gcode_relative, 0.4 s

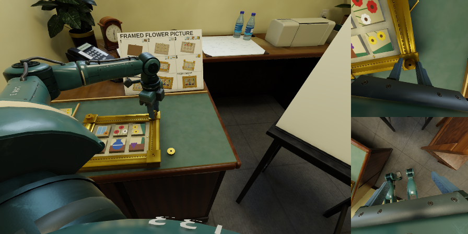R 373 -185 1047, 0 0 -100, 0 -100 0, 110. L 454 434 817, 0 0 -100, 95 30 0, 34. Base. Head 37 43. Camera 95 50 1273, 58 44 -68, 61 -80 0

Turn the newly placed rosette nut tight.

T2 G91 G1 X-0.1 Y0.1 Z0.0 A0.0 B0.0 C4.2 S0.0
